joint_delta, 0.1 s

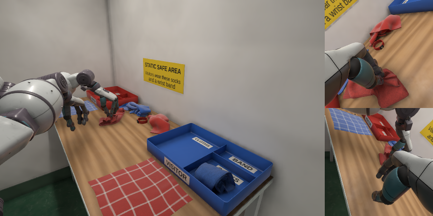R joints 39 43 -61 124 34 -64 26, 484 -21 96, 0 1 -100, 72 70 1, 42, tips 21 26 153, 30 89 155, 6 89 155. L joints 30 23 -29 96 27 -69 8, 691 109 54, -1 0 -100, -92 39 0, 0, tips 20 -46 154, 31 -61 154, 7 -63 154. Torso joints 570. Base. Camera 382 -884 477, 54 76 -36, 82 -57 1

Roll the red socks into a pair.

R507514505488525518478501t500500500i500501500m500499500 L476511510554479471538500t505465485i497521490m500509495 B500500500
